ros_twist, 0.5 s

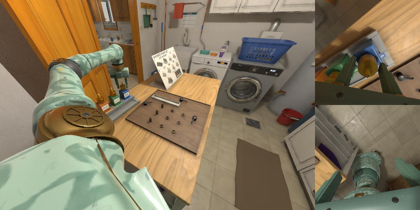R 432 -115 260, 0 0 -100, 0 -100 0, 110. L 302 730 129, -1 0 -100, 91 -42 -1, 47. Base. Head 55 39. Camera 131 70 485, 45 63 -63, 82 -57 0

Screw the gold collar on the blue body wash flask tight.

right_twist: {linear: {x: 0.000, y: 0.000, z: 0.000}, angular: {x: 0.00, y: 0.00, z: 0.00}}
right_gripper: {position: 0.110}
left_twist: {linear: {x: 0.001, y: -0.001, z: 0.001}, angular: {x: 0.03, y: -0.01, z: 2.08}}
left_gripper: {position: 0.047}
cmd_vel: {linear: {x: 0.000, y: 0.000}, angular: {z: 0.000}}
head: {pan: 0.00, tilt: 0.00}
